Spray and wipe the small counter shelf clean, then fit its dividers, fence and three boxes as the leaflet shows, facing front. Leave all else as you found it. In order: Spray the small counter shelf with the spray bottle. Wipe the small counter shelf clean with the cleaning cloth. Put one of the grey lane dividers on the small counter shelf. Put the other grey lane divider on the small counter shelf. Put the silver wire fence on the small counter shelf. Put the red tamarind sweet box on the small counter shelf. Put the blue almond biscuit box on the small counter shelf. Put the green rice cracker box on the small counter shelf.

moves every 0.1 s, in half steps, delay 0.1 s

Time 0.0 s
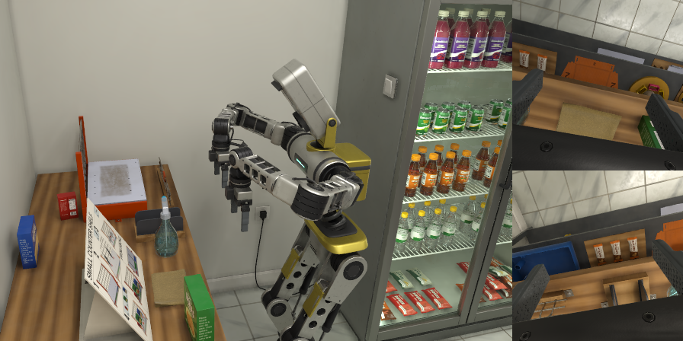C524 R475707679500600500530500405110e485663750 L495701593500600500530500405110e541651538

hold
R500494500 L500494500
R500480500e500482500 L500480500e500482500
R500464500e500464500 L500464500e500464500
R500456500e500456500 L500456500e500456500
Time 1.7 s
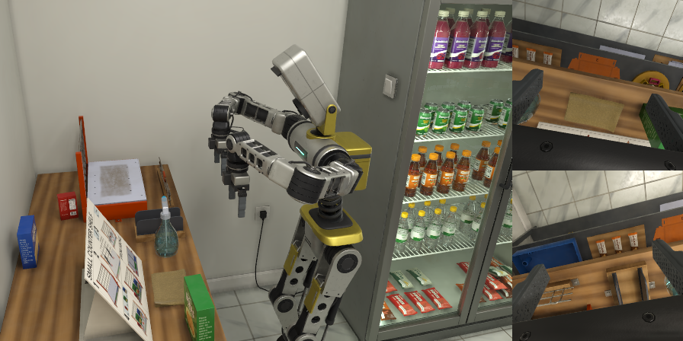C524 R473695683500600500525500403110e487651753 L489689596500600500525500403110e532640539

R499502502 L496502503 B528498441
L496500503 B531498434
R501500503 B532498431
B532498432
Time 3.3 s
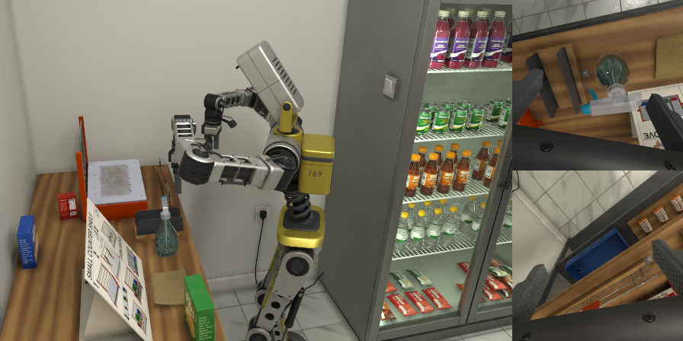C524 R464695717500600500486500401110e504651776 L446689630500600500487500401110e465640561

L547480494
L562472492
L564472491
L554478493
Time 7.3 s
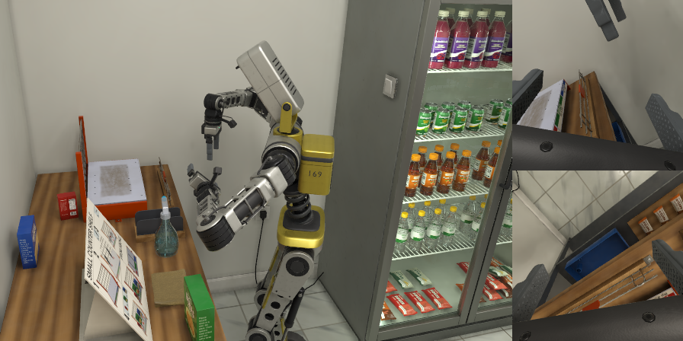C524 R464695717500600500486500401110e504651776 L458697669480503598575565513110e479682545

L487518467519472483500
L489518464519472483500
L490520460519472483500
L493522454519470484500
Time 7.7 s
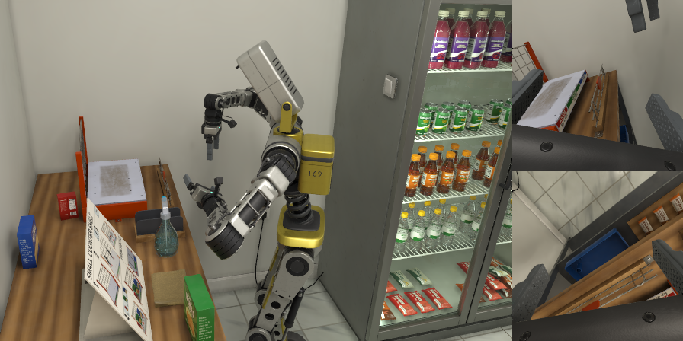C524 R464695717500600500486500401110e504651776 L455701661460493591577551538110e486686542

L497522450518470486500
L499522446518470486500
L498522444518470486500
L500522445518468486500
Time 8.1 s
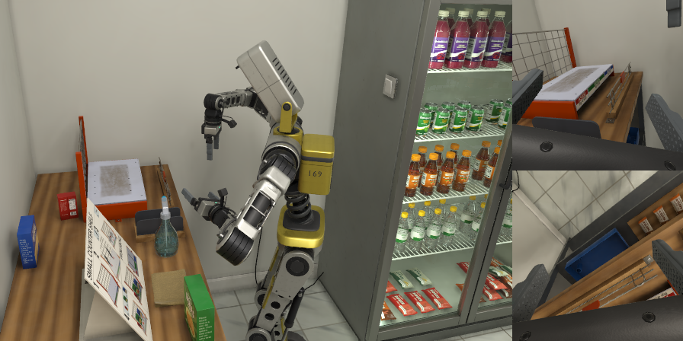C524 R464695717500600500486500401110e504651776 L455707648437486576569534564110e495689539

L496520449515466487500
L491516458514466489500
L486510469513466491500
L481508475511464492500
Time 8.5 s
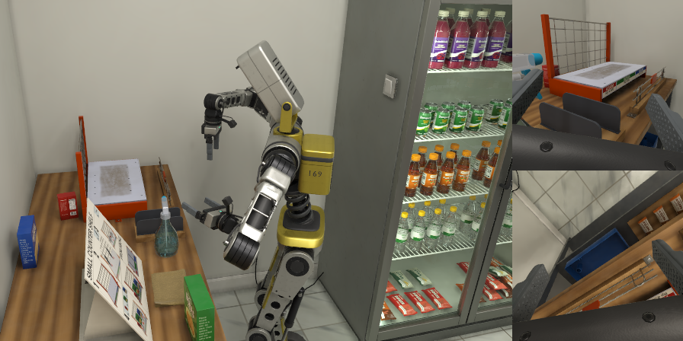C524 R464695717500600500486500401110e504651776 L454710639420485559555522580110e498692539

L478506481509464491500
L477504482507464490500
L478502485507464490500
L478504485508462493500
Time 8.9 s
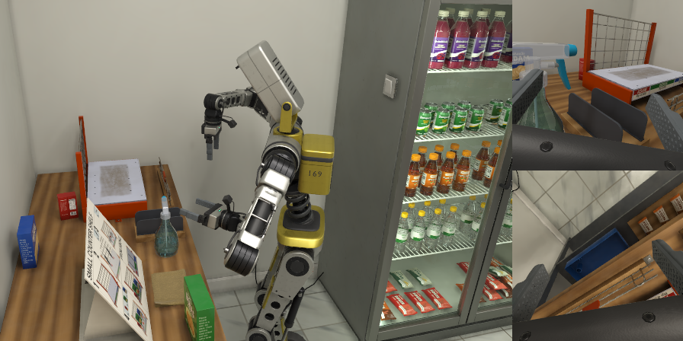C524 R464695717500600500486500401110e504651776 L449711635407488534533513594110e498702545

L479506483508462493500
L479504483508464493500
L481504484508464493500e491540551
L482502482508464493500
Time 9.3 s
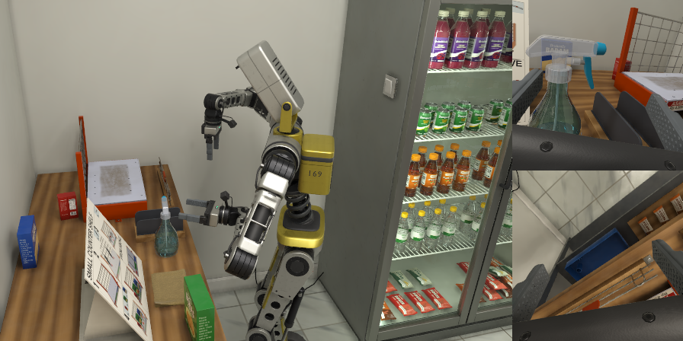C524 R464695717500600500486500401110e504651776 L444712631401492506506506600110e498712554

L483502485508464493500
L485504486506466492500e505538554
L488504488505474494500e512532544
L491502491504482495500e514522531
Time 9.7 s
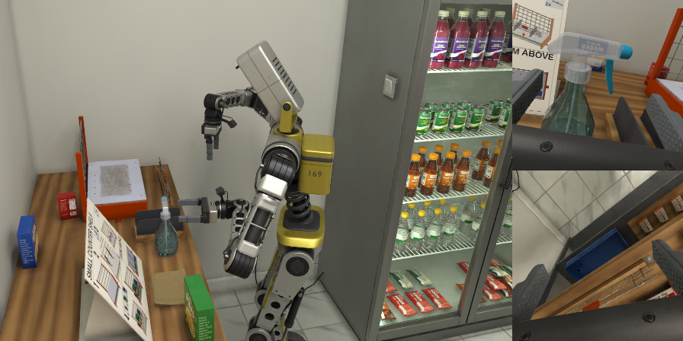C524 R464695717500600500486500401110e504651776 L440713628402499478478501598110e498722568

L495502496504490497500
hold
hold
hold
L478498494500500500472e504500497
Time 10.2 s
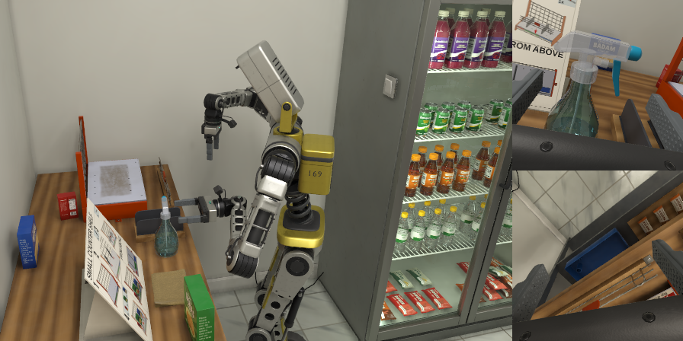C524 R464695717500600500486500401110e504651776 L440713627403500474474500597110e499723570

L457498488e505500494
L447500486e497494492
L447500486
L451498486
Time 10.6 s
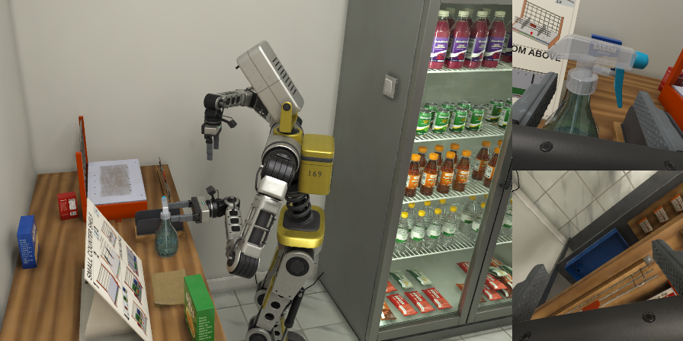C524 R464695717500600500486500401110e504651776 L432713625404500474474500596082e499723569

L461500488
L478500494
L492500498
hold
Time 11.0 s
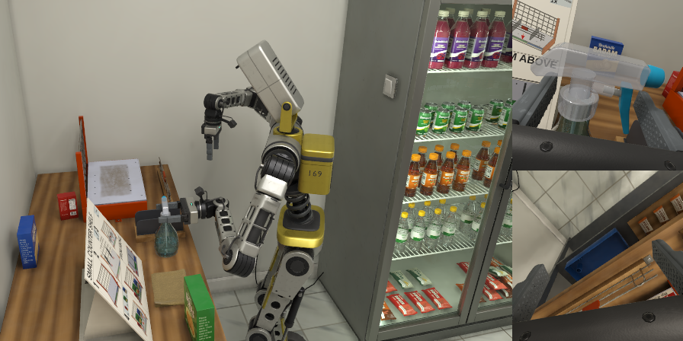C524 R464695717500600500486500401110e504651776 L424713623404500474474500596082e496721568

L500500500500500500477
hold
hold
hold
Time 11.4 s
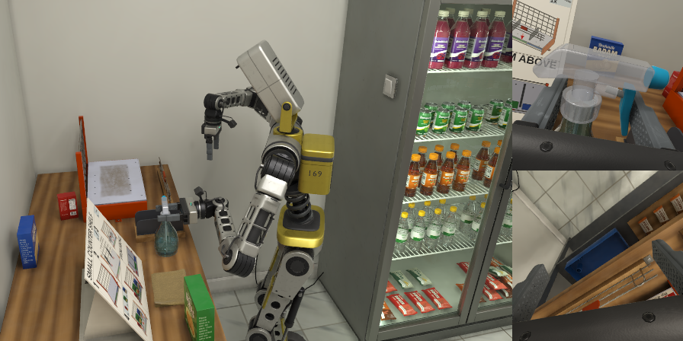C524 R464695717500600500486500401110e504651776 L424713623403500474474500597062e496721568

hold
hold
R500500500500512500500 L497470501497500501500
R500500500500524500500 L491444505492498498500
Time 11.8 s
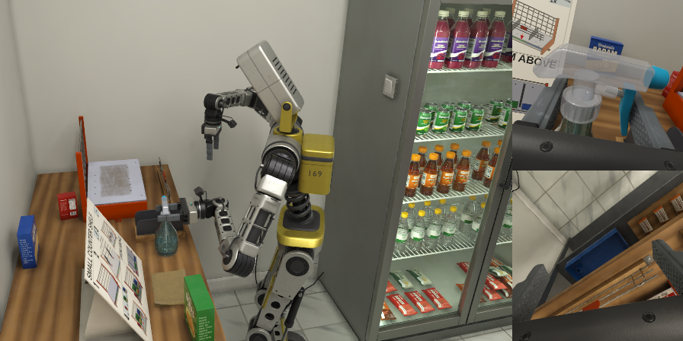C524 R464695717500600500486500401110e504651776 L424713623403500474474500597062e496721568

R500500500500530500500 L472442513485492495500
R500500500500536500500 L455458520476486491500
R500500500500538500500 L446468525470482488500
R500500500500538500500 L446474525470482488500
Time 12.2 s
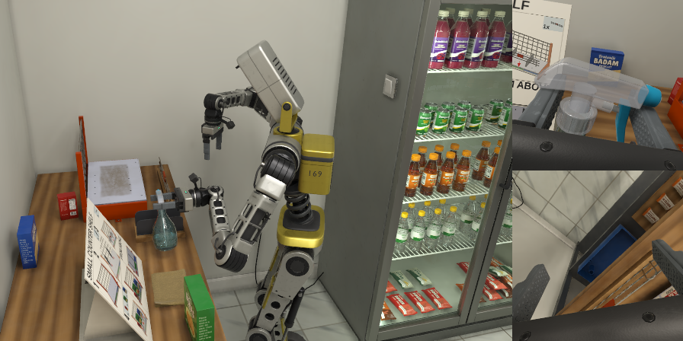C524 R464695717500600500461500408110e504651776 L416702626406501467467515593061e485720579

R500500500500538500500 L449476524470484488500
R500500500500538500500 L449476524470484488500
R500500500500538500500 L446478525471484486500
R500500500500538500500 L446478525472484484500
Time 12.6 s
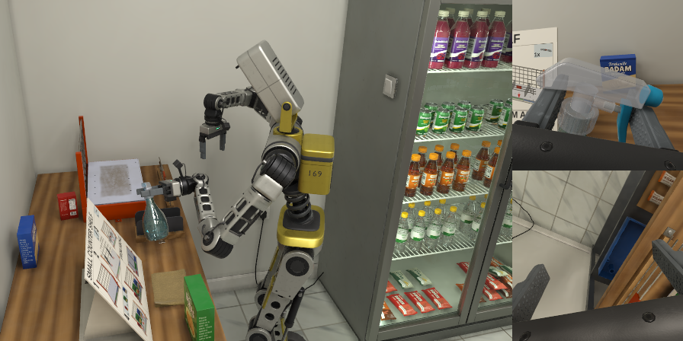C524 R464695717500600500439500421110e504651776 L406697631410500455458536584061e477717589

R500500500500538500500 L448478526473484483500
R502500501500536500500e505492503 L449478524473484483500
R502500501500536500500 L450478525473484483500
R500500500500534500500 L454478522476486482500
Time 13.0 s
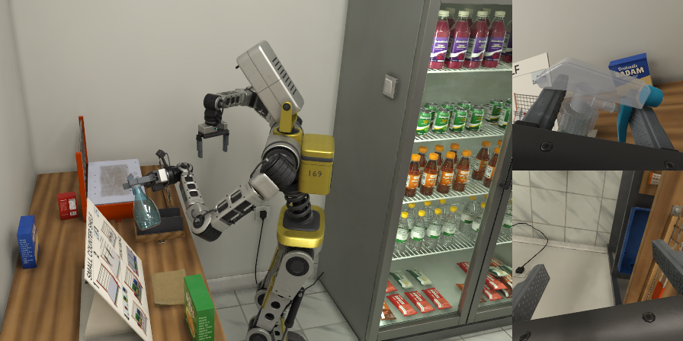C524 R464695717500600500417500444110e504650776 L393692637418500443454560566061e466707606

R500500500500528500500 L463482518481490484500
R500500500500520500500 L474488512487492489500
L488494507494496495500
L496498503
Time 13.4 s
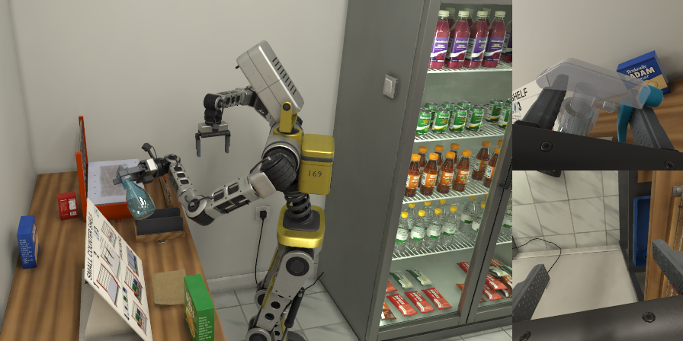C524 R464695717500600500408500461110e504649776 L386689640423500436455571554061e463701614

L500500500498502499500
L500500500
hold
B500500499
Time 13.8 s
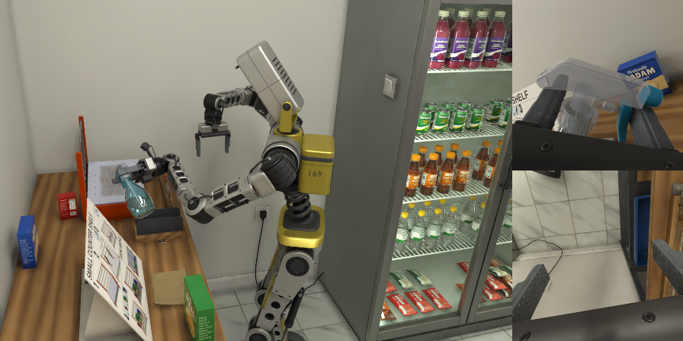C524 R464695717500600500408500461110e504649776 L385689640423500436455572554061e463701613

B500500489
B500500472
R501500503 L501498503 B500500458
R503500504499502502500 L502498505 B500500454
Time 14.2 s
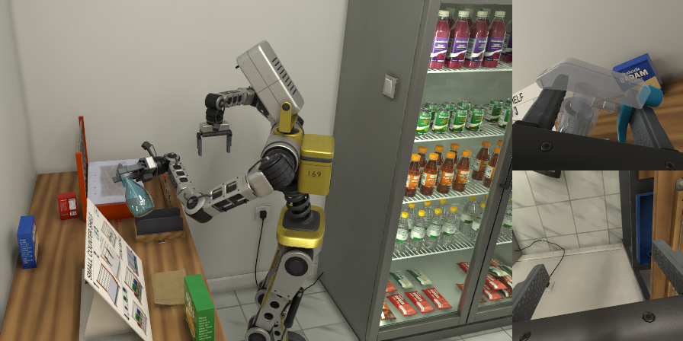C524 R467695720500600500407501464110e509649777 L385689646420500439458571556061e461702616

B500500461
R500500500500500500500 B500500477
L499500497
R497500496 L498500495
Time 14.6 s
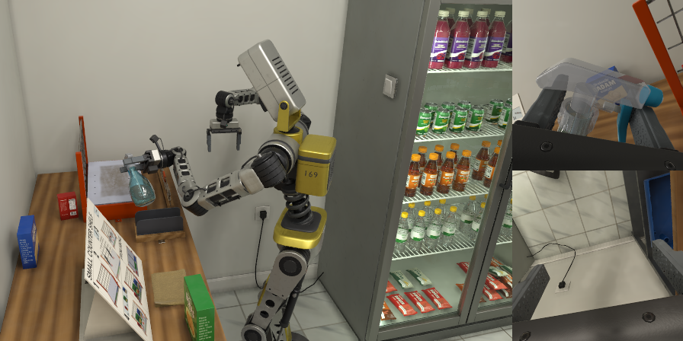C524 R475695729500600500403500476110e524650781 L385689665414500449464571560061e458701626

hold
hold
hold
L500498500498500499490
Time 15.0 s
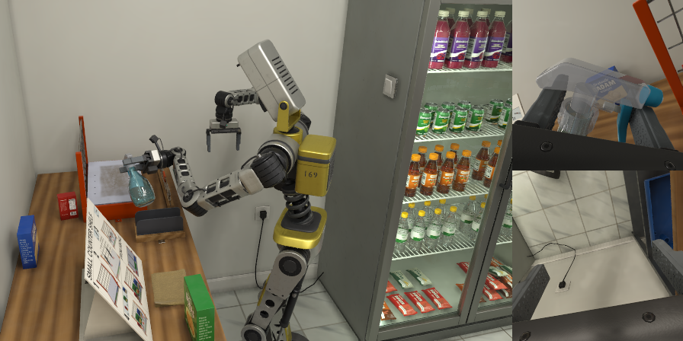C524 R474695728500600500403500475110e523650781 L385689664414500449464571560061e458702626

L500498500498500499490
L500498500498500499490
L500500500498500499490
L500500500500500500497
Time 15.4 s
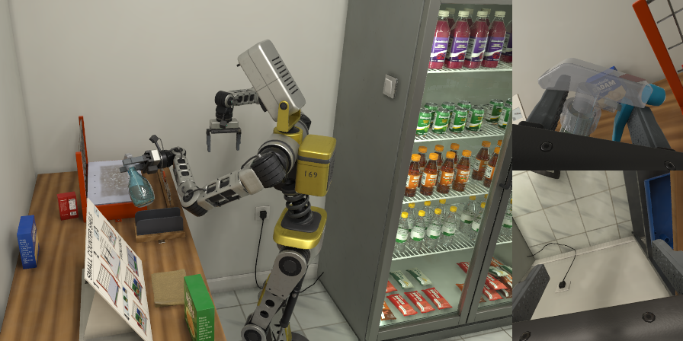C524 R474695728500600500403500475110e523650781 L385689664414500449464572560057e458701626

hold
L500498504500500500500
L498494523500500500500
L494488541500500500500
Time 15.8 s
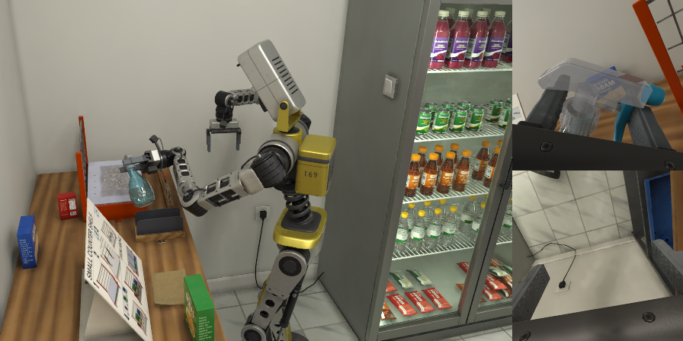C524 R474695728500600500403500475110e523650781 L385689664414500449464571560058e458701626

L493486552502500501510
L493486552
L492488545502502501491
L493490532
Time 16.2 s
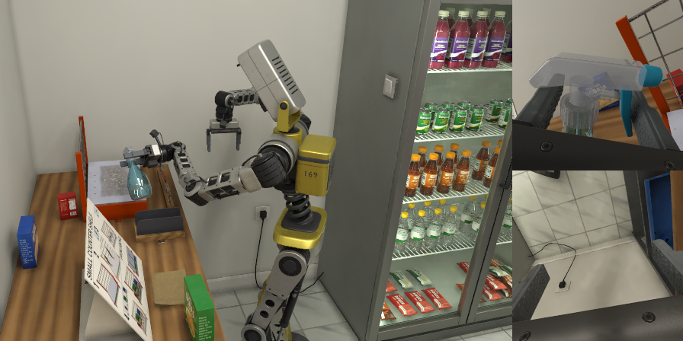C524 R474695728500600500403500475110e523650781 L383686676414500448463570561068e459694639

L498496519
L499498506
L500498500
L501498498498500499490
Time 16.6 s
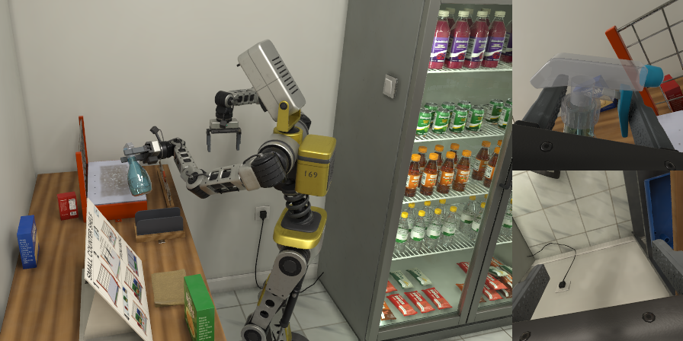C524 R474695728500600500403500475110e523650781 L382685679414500449463569562061e460692642

L501498498498500499490
L500500500498500499490
L500500500498500499490
L500498500498500499490
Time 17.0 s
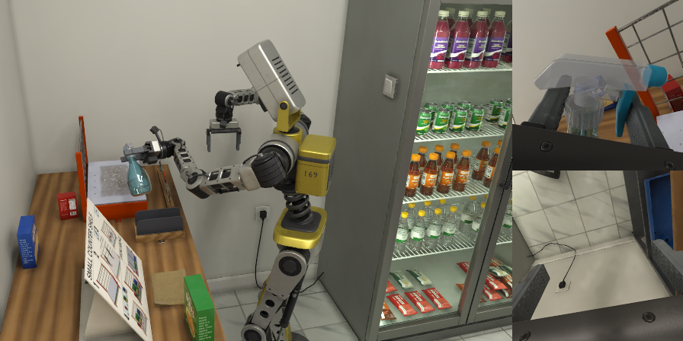C524 R474695728500600500403500475110e523650781 L382685679414500449463569562053e460693642

hold
hold
hold
L500500500500500500510
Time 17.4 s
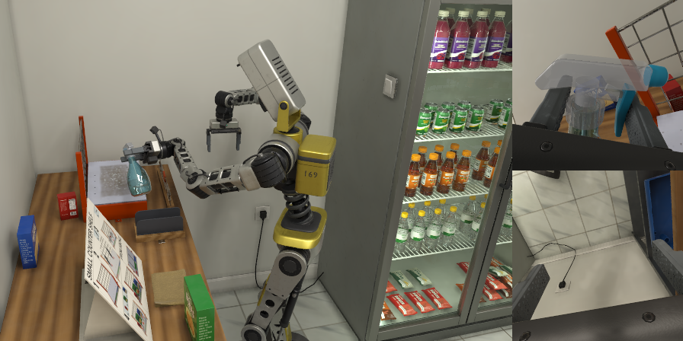C524 R474695728500600500403500475110e523650781 L382685679414500449463570562053e460692642

hold
hold
L502498501498500499494
hold
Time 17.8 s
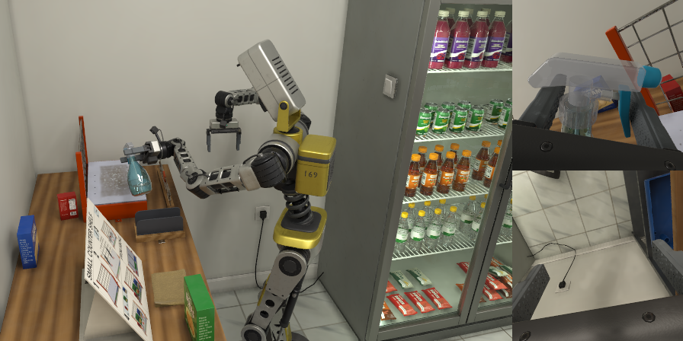C524 R474695728500600500403500475110e523650781 L382685679414500449463569562065e460693642

hold
hold
hold
L517500484507504503500
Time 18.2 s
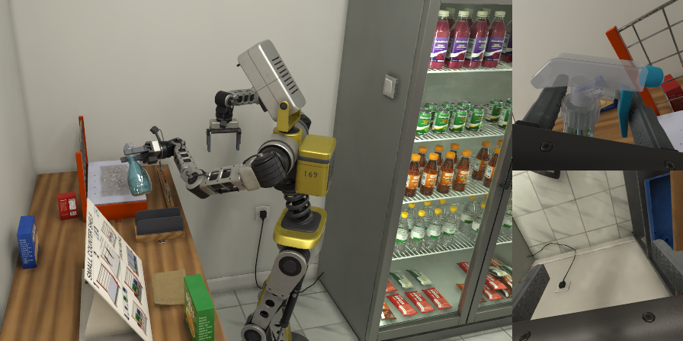C524 R474695728500600500403500475110e523650781 L383685679414500449463570562061e460693642

L536500466518510509500
L550500451523516511500
L557498445527518513500
L561498443529518514500
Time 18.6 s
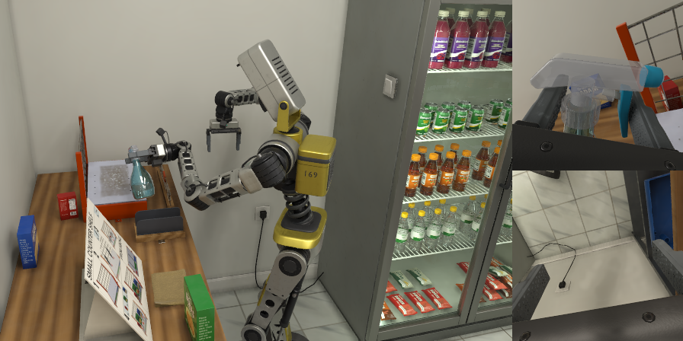C524 R474695728500600500403500475110e523650781 L389685673411501455464560572061e459701630

L561498443530516512500
L561500443531516510500e534552425
L561500443531518510500e547554429
L561498443532518511500
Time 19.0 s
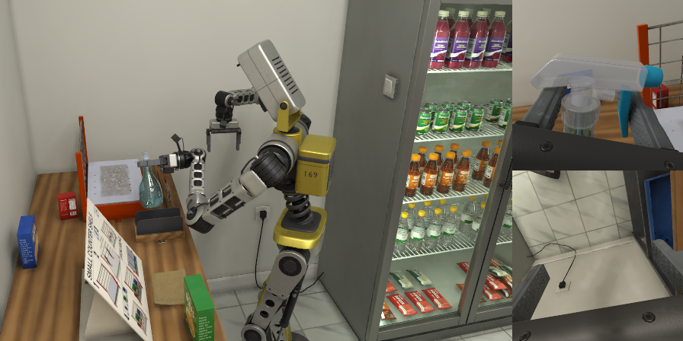C524 R474695728500600500403500475110e523650781 L402685660405501468471538588061e464713612

L561498443533516509500
L560498444530516508500
L556498447528516507500
L545498457524512505500
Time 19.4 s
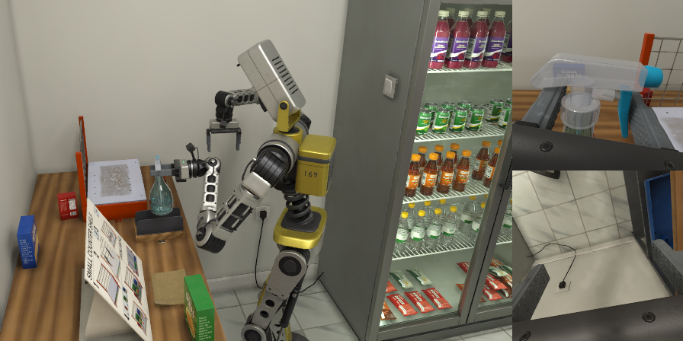C524 R474695728500600500403500475110e523650781 L416685648402501482482514597061e473721596

L532498471518508504500
L516500485
L504500495
hold
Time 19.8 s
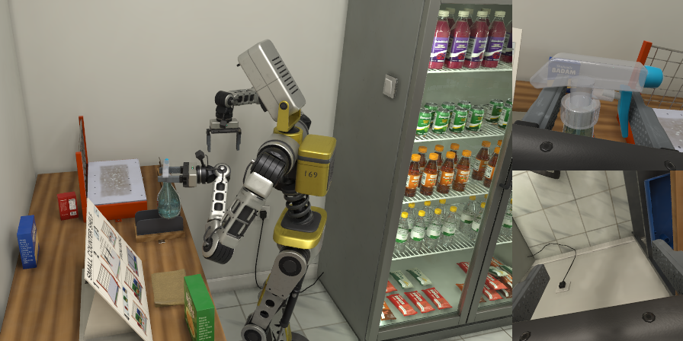C524 R474695728500600500403500475110e523650781 L423685641401500489489501599062e479722586

L500498500502500501500
hold
hold
hold
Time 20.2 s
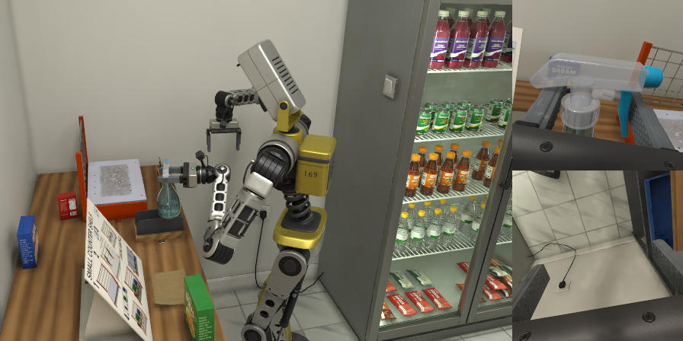C524 R474695728500600500403500475110e523650781 L423685641401500489489500599062e479722586

B500500503
B500500506
hold
B500500502
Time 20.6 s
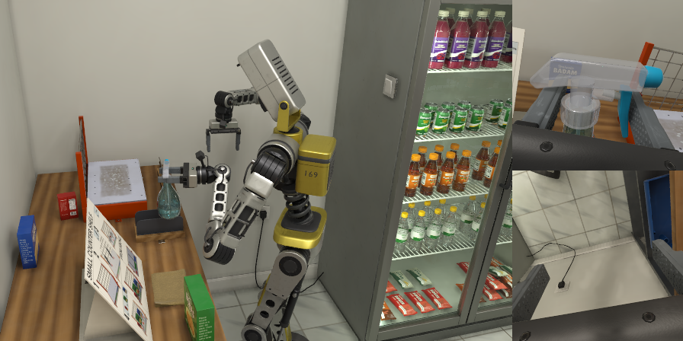C524 R474695727500600500403500474110e521650780 L423685640401500488488500599062e480722585

hold
B500500502
B500500503
B500500504
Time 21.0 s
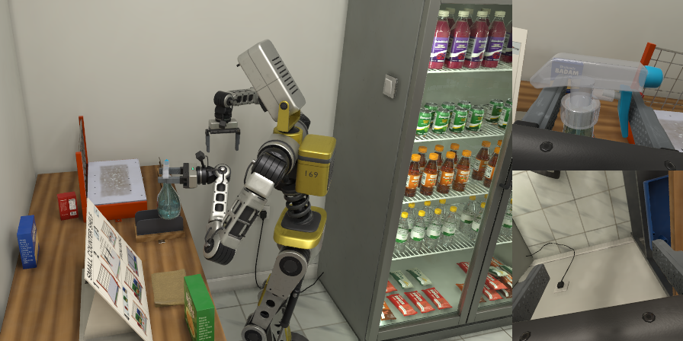C524 R473695727500600500403500474110e521650780 L423685640401500488488500599062e480722585

B500500504
B500500505
B500500505
B500500506
